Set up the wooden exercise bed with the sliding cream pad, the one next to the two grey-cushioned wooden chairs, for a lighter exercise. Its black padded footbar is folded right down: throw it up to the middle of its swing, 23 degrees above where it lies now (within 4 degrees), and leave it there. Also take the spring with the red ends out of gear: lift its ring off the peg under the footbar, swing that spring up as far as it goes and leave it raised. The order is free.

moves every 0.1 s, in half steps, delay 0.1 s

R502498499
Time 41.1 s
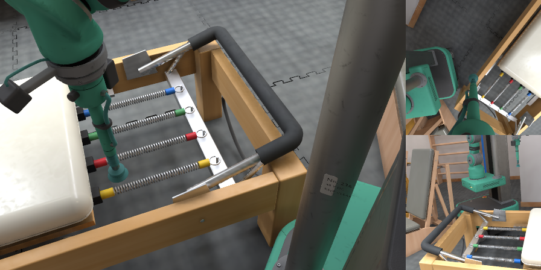C546 R464620345500600500410500543040e555515329

R506506513501502504500
R511518532500508508500
R522534554499514513500
R527548571498518515500
R530554583499522519500
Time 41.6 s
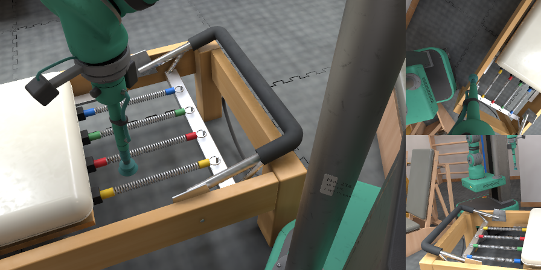C546 R468629358490600500415492553040e560515332

R531558587502522520500
R533558586502522520500
R533558586502524520500
R533558586502524520500
R531558587503522518500
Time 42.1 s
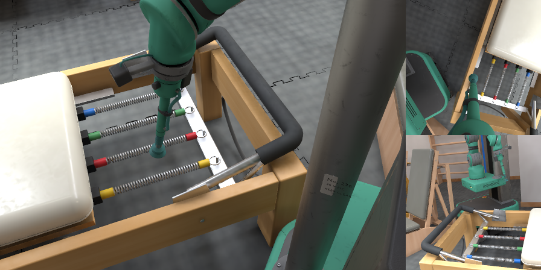C546 R476644379474596503430479568040e565516336

R531558585503522518500
R530556583502522520500
R530554581501522518500
R529552577503520516500
R527550573503520516500
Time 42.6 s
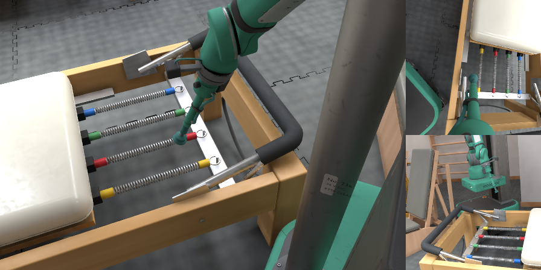C546 R484659402460591509449469580040e563522346

R527548571503520518500
R527548571503520518500
R525552572503520516500
R519556572503518516500
R514562571503518516500
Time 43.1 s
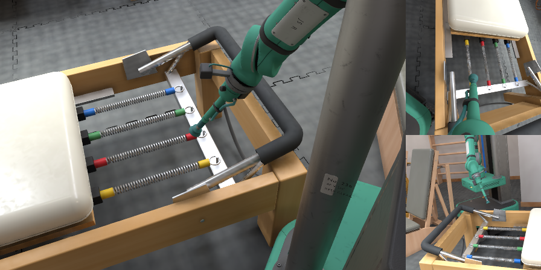C546 R491676424448583518471463588040e564536356

R507570569503518516500
R497580563502516514500
R487584556503514512500
R477586544503510510500
R470586534502508508500
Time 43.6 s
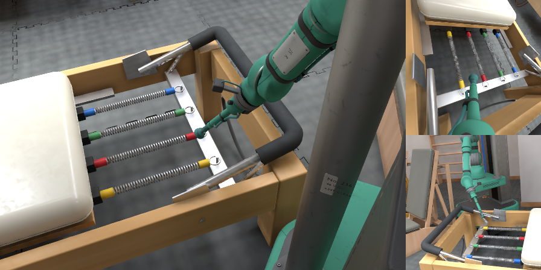C546 R489697438443578524484460591040e561560368

R464584525
R457582519
R454576515503502503500
R454568513
R451560516
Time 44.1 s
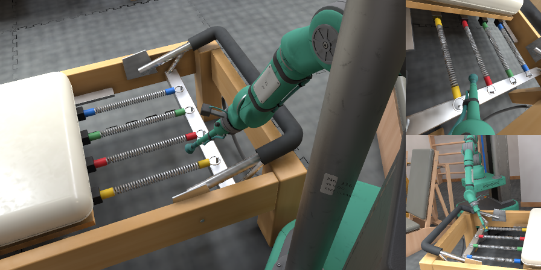C546 R478721444442577526488460591040e553582376

R450554521
R455546523
R463532523
R474520518
R486508508
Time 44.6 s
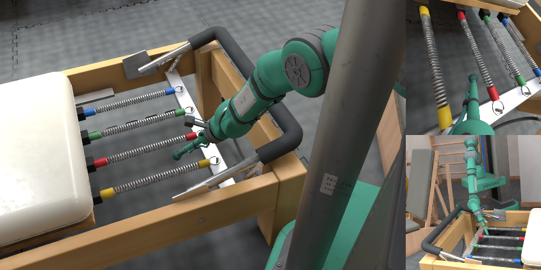C546 R468731450441577526488459591040e546595382

hold
R500496500500500500500
hold
hold
hold
hold
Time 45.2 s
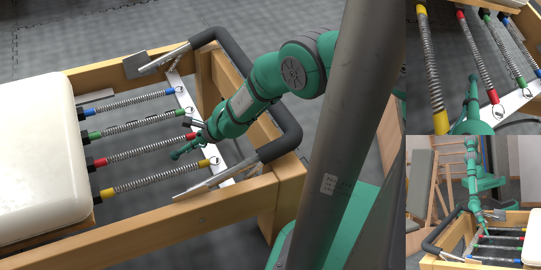C546 R468731450441577526488459591040e546595382

R500494500
hold
hold
hold
R496480507
R492462515
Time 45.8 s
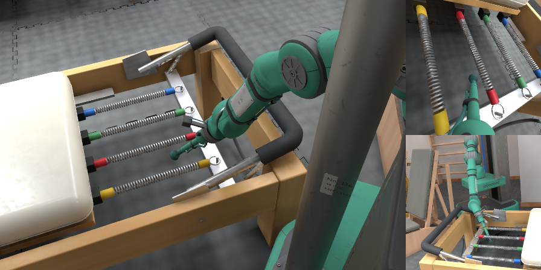C546 R468731450441577526488460591040e546594382

R490452515
R491454511
R487442512
R483430513502500501500
R479422512505502503500
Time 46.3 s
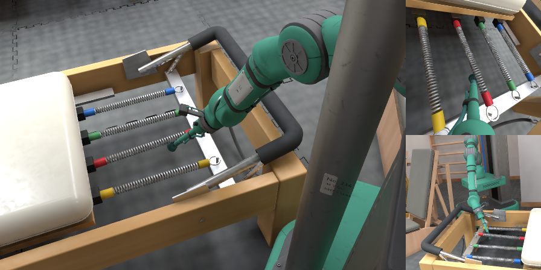C546 R466719452442577527488459591040e545584381

R472418512506502505500
R464414512506502507500
R456414515506502507500
R452416514506502507500
R451418510506502507500
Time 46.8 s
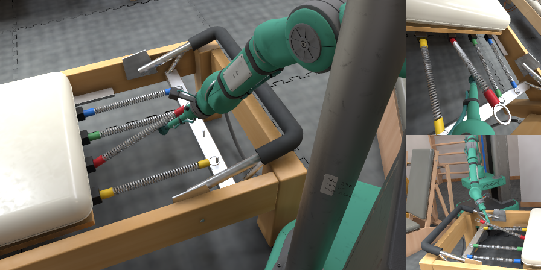C546 R458699452439572533493453588040e546575374

R445420510506502505500
R443424510506502505500
R444428508506502505500
R452442499503502503500
R460452499502502501500
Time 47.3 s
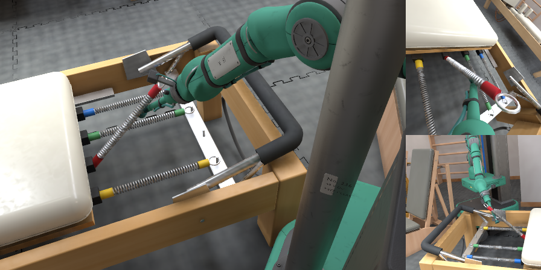C546 R446683453436567539497447585040e544570368

R470464498502502501500
R479474498
R481474499
hold
hold
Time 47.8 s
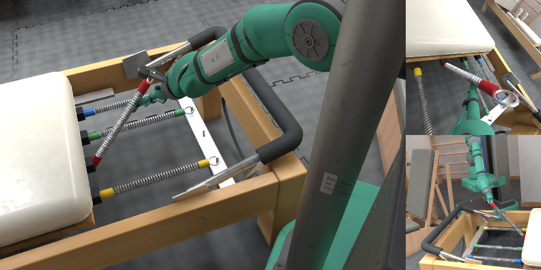C546 R443680453435565540499447585040e544570367

R505476496
R532478497
R564482498
R587496500499500496500
R598496509498498499500
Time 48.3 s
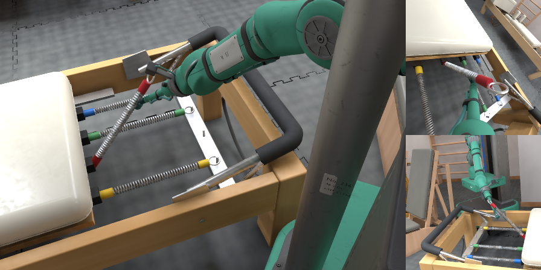C546 R452677452435564541499446584040e552566364

R601488519496496501500
R601484525497496503500
R601482527497496505500
R600480527497494505500
R600480529497494505500
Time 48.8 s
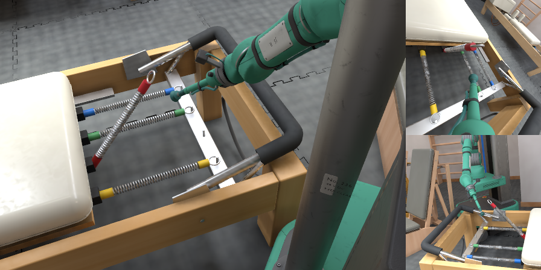C546 R480674458432563537498448585040e565560367

R600480529499496504500
R600480527499496504500
R600478527497494505500
R600482527497494505500
R600484529497494505500
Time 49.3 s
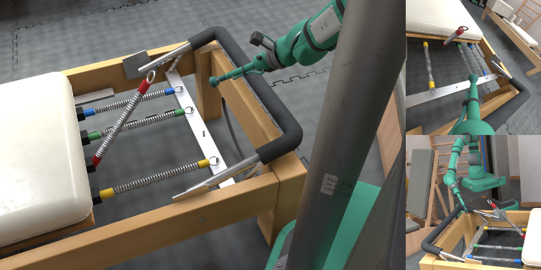C546 R507669466427560532496449586040e577558372

R600486529497496505500
R600490527499496502500
R597498526499496502500
R595506527499496502500
R595512527499498502500
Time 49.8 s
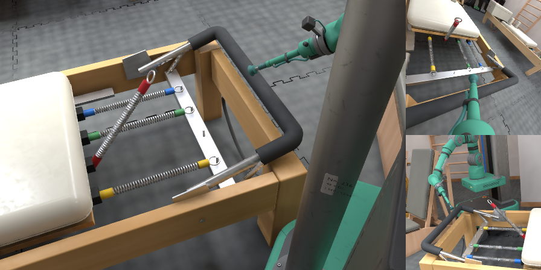C546 R537668474423557528494450587040e589561380

R591520526499498502500
R581532527499498502500
R551552525501498502500
R521570521
R492576517
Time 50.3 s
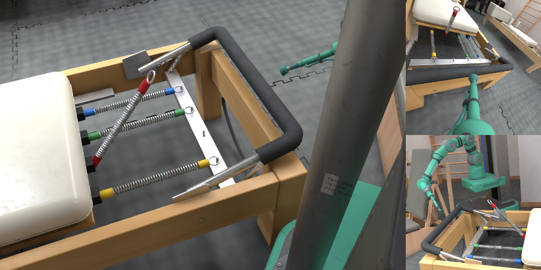C546 R553678481421556525493451587040e599573391

R475568515
R465554514
R456538515
R453530511
R453524511
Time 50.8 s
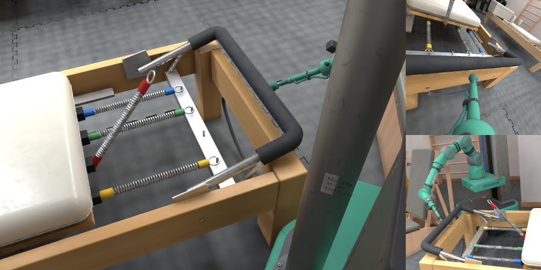C546 R544694485421556525493451587040e595584397

R459520510
R465514510
R481508506
hold
hold
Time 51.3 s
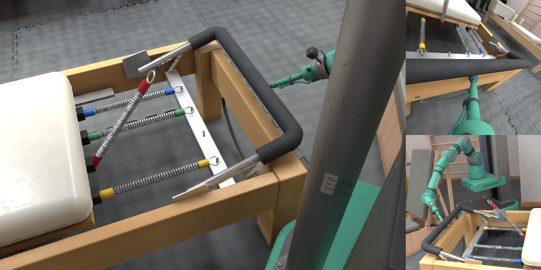C546 R536698487421556526494451587040e591588399

hold
hold
R491480496e495490491
R481464493e489480482
R475450493
R469440492
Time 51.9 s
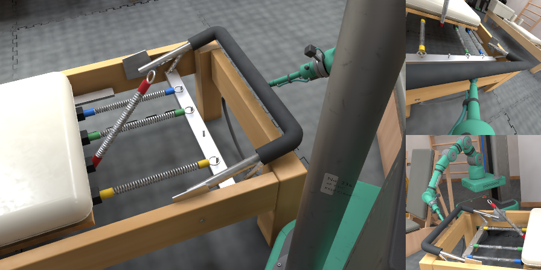C546 R535695486422556526494451587040e590585397

R459420489
R451414487
R446418484
R445424483
R444428481
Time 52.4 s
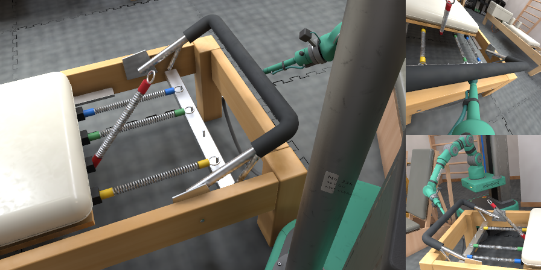C546 R527680485421556526494451587040e586573391

R449430481
R453436482
R458446485
R470464490
R479478493
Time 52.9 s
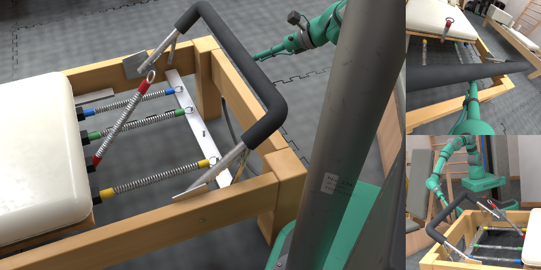C546 R519667482421556526494451587040e582565386

hold
hold
R503490497
R524498497
R549500496
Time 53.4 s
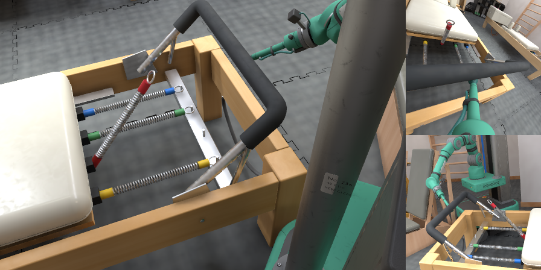C546 R522667481421555526494451587040e583565386

R569498493
R577476486
R577456480
R572440475
R561434472
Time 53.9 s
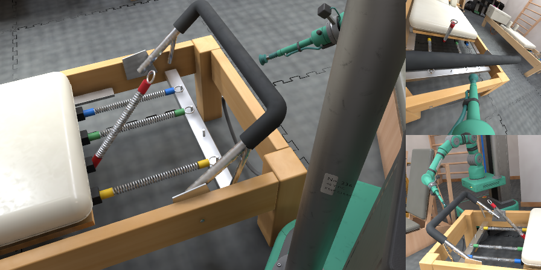C546 R540659477421556527494450587040e591558381

R546426470
R533424470
R522438477
R516456483e502484477
R508478491
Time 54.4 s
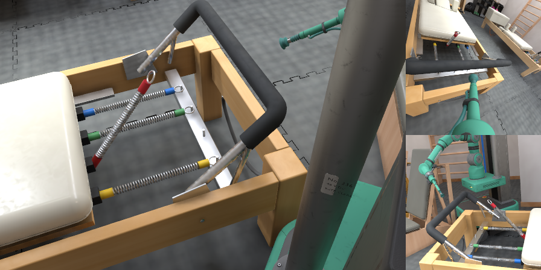C546 R549643470421556527494450587040e594548370

R501490498
hold
hold
hold
hold
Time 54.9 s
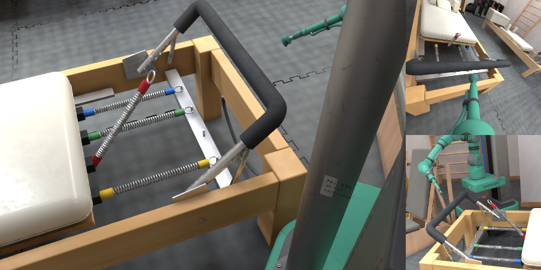C546 R549642470421556526494451587040e594548370

hold
hold
hold
hold
hold
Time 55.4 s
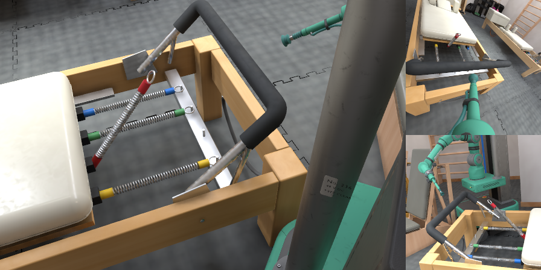C546 R549642470421556526494451587040e594548370

done
